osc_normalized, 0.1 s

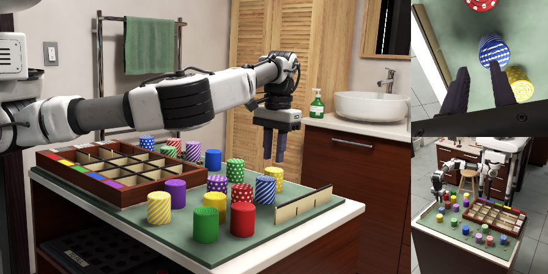R 772 -251 141, -1 1 -100, 1 100 1, 26. Base. Camera -63 -834 405, 70 69 -22, 71 -71 3

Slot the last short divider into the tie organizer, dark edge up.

[0.044, -0.129, -0.056, 0.000, 0.000, 0.000, 0.52, 0.000, 0.000, 0.000]
